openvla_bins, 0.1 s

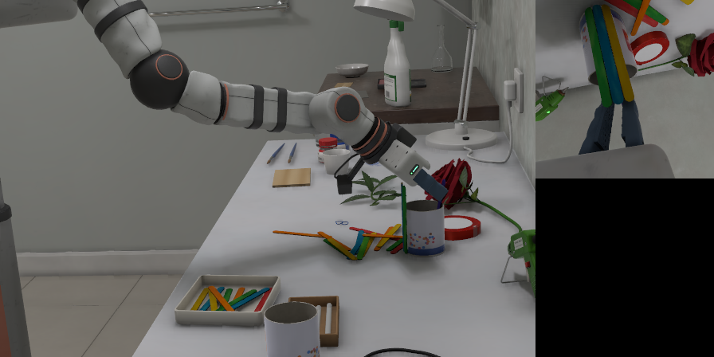R 262 14 1423, 76 56 34, -22 -27 94, 19. Camera 500, -7 -96 -26

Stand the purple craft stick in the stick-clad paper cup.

123 122 126 128 128 128 49
